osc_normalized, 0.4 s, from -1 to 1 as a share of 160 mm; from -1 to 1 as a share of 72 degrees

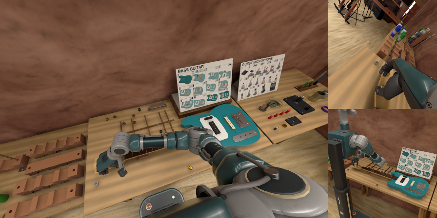R 325 186 104, -2 0 -100, -6 100 0, 38, tips 15 21 124, 24 73 125, 6 73 125, -10 40 66, -21 40 59. Base. Head -17 53. Camera 124 -24 769, 58 -18 -80, -30 -95 0

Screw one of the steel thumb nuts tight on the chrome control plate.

[-0.117, 0.580, -0.221, -0.001, -0.006, -0.026, 0.22, 0.000, 0.000, 0.000, 0.000, 0.000, 0.000, 0.000, 0.000, 0.000, 0.000, 0.000, 0.000, 0.000, 0.000, 0.000, 0.000, 0.000, 0.000, 0.000, 0.000]
